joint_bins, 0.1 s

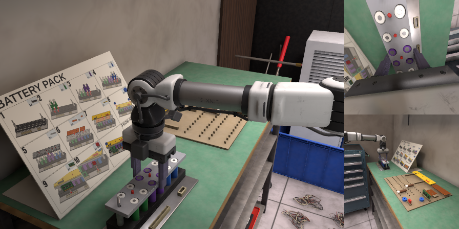R joints -76 97 95 79 82 86 96, 724 360 74, 1 0 -100, -99 14 -1, 59. Torso joints 614. Base. Camera 445 924 557, 33 -83 -45, -93 -37 0

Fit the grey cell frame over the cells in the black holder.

128 128 128 128 128 128 128 172 128 128 128 128
